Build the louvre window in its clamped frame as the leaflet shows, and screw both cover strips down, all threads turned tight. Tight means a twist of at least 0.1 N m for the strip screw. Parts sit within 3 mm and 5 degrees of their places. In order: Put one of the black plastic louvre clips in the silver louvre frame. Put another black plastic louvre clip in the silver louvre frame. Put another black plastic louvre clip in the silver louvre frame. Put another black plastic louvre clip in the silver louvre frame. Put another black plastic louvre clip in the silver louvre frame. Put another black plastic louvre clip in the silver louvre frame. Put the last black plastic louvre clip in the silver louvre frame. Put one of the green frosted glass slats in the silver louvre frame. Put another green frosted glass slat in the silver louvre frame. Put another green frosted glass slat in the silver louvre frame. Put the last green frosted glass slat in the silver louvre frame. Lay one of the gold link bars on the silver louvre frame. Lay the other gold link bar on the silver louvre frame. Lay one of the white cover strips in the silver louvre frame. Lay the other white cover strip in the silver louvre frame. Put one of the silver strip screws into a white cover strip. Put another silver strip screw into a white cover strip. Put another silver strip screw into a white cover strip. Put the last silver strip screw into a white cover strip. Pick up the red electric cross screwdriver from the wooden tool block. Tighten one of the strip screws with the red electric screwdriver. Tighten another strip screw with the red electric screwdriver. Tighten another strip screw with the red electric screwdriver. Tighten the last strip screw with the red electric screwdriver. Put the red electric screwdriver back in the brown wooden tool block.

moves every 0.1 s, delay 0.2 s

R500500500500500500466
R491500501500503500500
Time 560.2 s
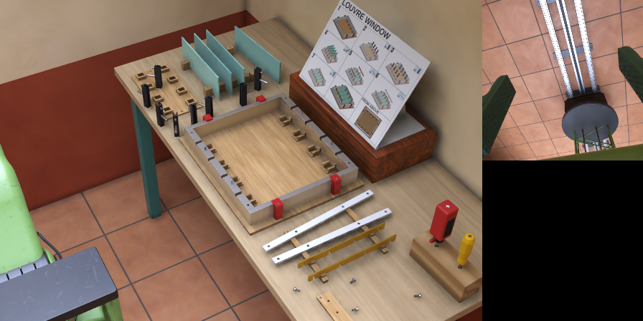C544 R273819670500600500588500547104e318693584

R478500503500508500500
R462501504500513500500
R450501506500518500500
R444500507500520500500
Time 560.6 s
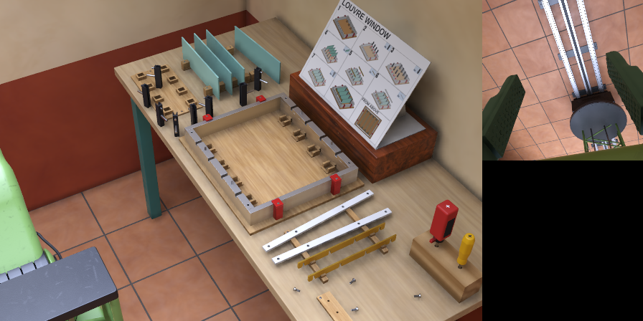C544 R267819671500600500592500540074e316695584

R444501507500520500500
R453501505500517500500
R465500504500513500500
R480500503501508501500
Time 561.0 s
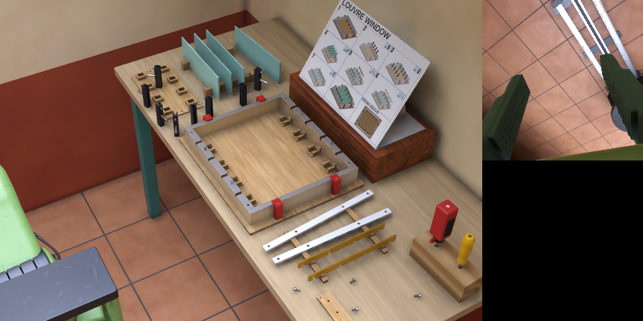C544 R241819674501600499600499509070e299709586

R492500501
hold
hold
hold
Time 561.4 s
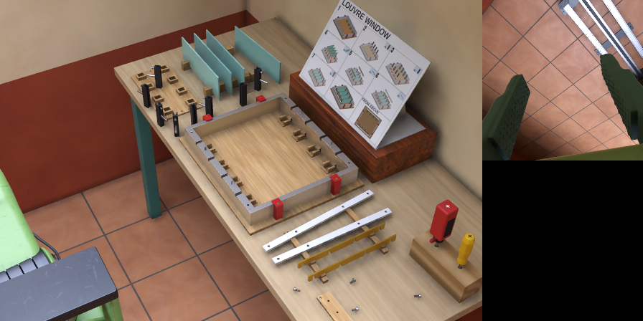C544 R236819675500600500600500501070e296712587

B500500497
B501500491
B502500481
B504500472
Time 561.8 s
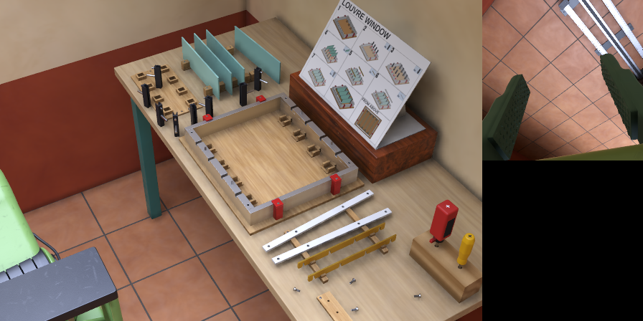C544 R238819677500600500600500500070e298712588

B505500463
B506500454
B506501447
B507502440
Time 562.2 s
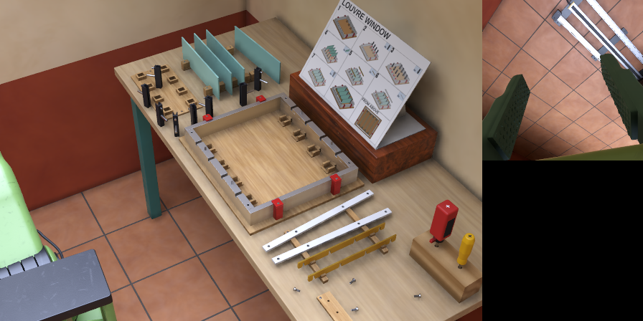C544 R258819691500600500600500492070e307712595

B509501434
B510501429
B510503425
B509504423
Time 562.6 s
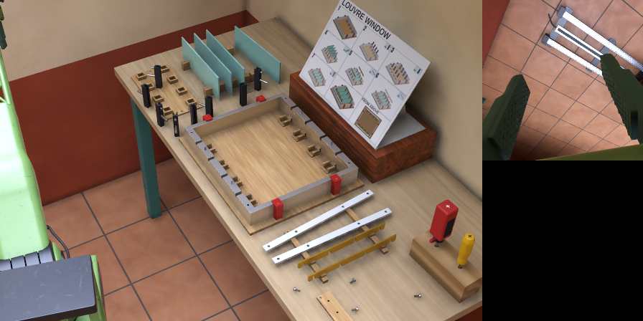C544 R312819717500600500595500470070e341712614

B510504421
B510504420
B509505420
B509506422
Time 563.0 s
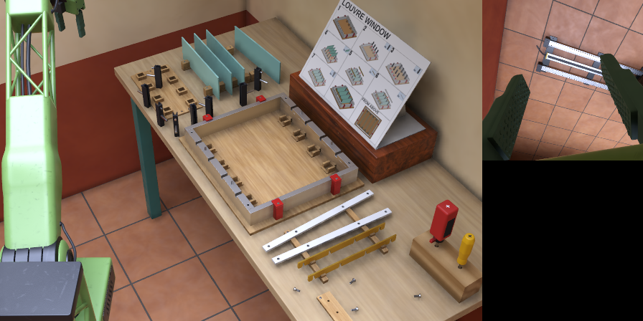C544 R374819731500600500585500448070e378712624

B508506425
B507506429
B506506433
B506506439
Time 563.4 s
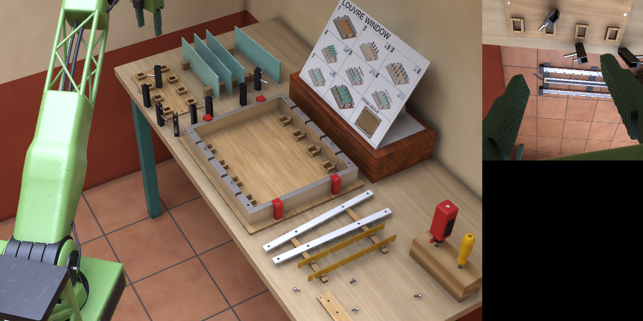C544 R434819729500600500571500430070e413712624

B505505446
B504505453
B503504461
R500500500 B502503470
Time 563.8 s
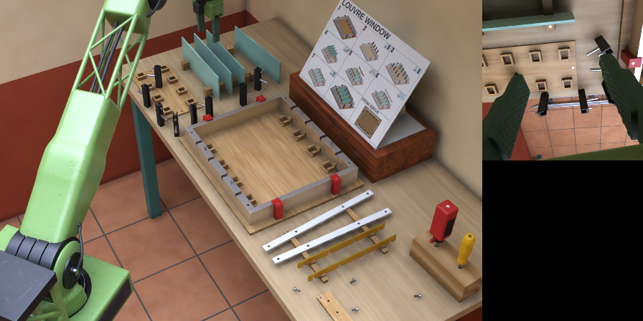C544 R477819719500600500558500419070e438712619

B501502480
B501501489
hold
hold
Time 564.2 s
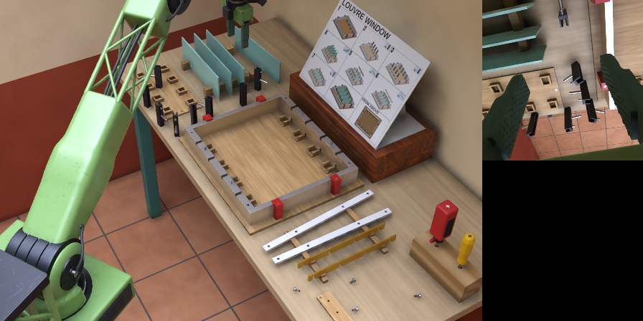C544 R493819713500600500553500415070e448712616

hold
hold
hold
hold
R501515501500500500470
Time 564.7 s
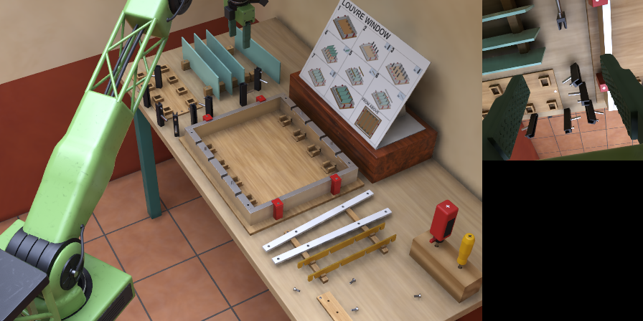C544 R493819713500600500553500415070e448712616

R502532501
R504550502500501500500
R504558502500501500500
R504562502
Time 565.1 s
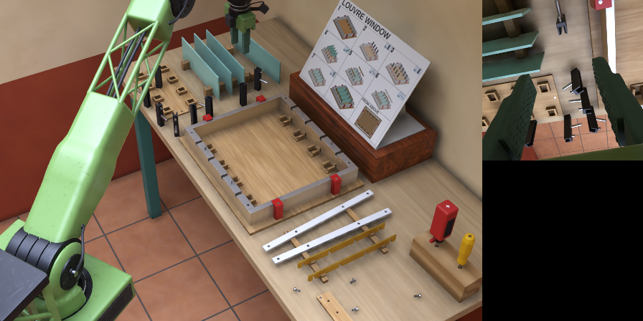C544 R494831714500600500552500415042e450718619

R504559502500501500500
R503546501
R502532501
R500516500
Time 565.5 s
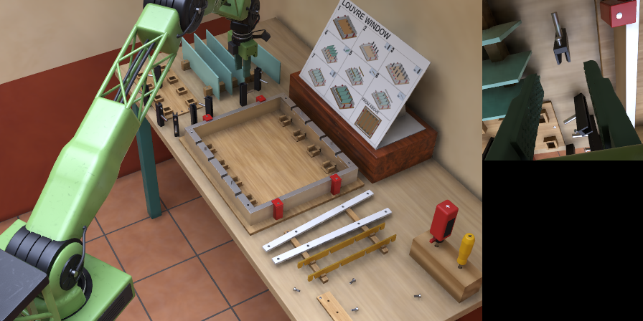C544 R496856715500600500551500414040e454733625

hold
R500500500
hold
R500502500500500500494
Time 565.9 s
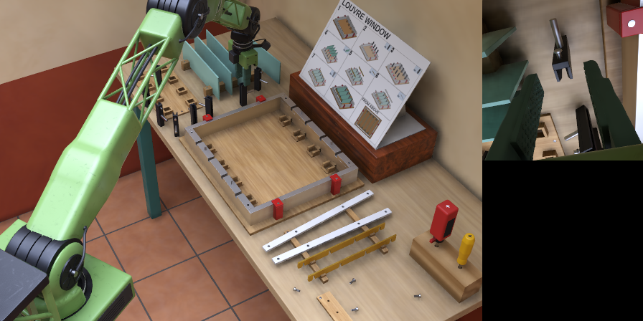C544 R496860715500600500551500414040e454735626

R500511500
R500521500
R500526500500501500500
R500522500500501500466
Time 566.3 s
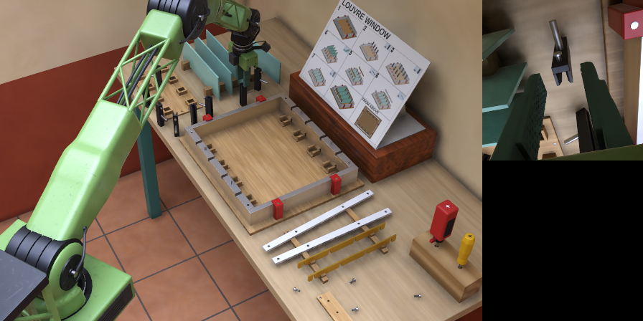C544 R496865715500600500551500414034e455739627

R500513500
hold
hold
R500498500
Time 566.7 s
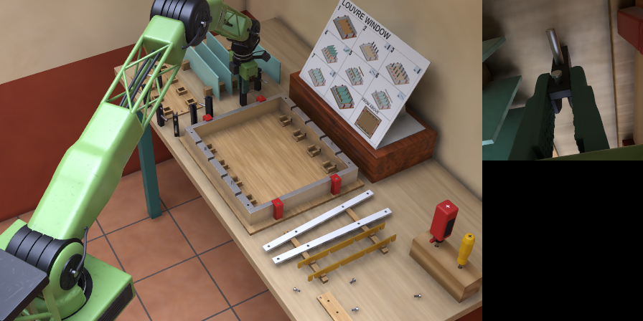C544 R496871715500600500550500414015e455743628

R500490500
R500481500
R500485500
R500496500
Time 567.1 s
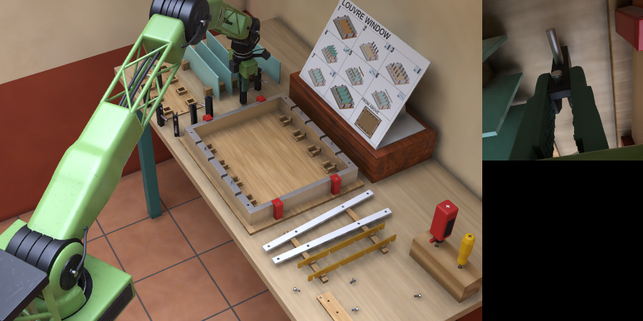C544 R496867715500600500550500414015e455740627

hold
hold
R500483500
R502467498
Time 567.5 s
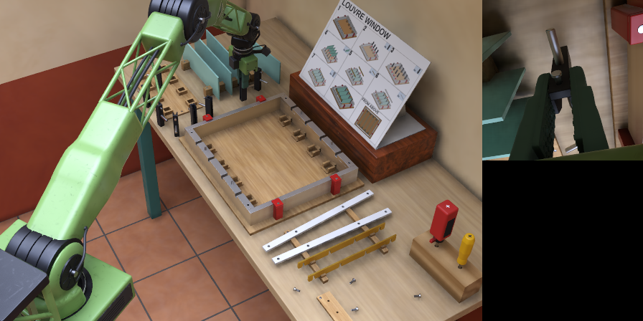C544 R496866715500600500550500414015e455739627

R512456490
R525461480
R539476469500501501500
R548492460
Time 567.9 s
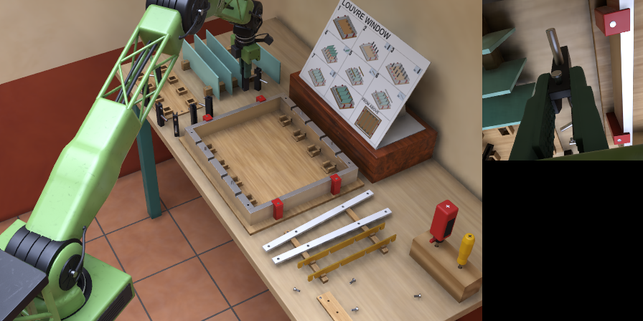C544 R499852712500600500550500414015e455731624

R552502458499502500500
R549506460
R538513470
R525523479500501500500
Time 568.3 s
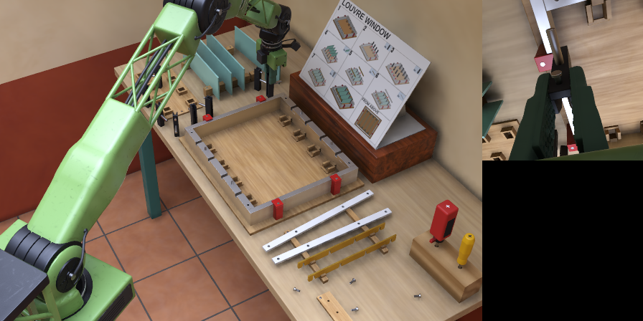C544 R522849693500600500548500413015e470723611

R513528489
R506526495
R502516499
hold
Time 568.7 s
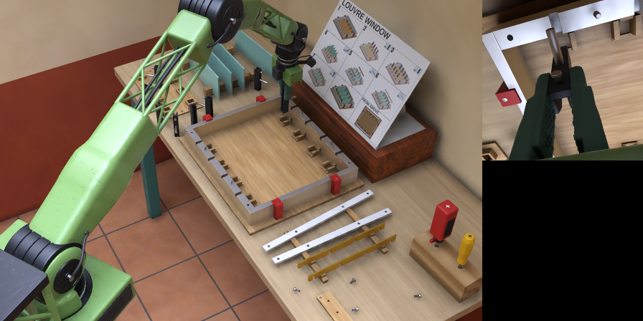C544 R530860686499600500548500412015e476729610

hold
hold
hold
hold
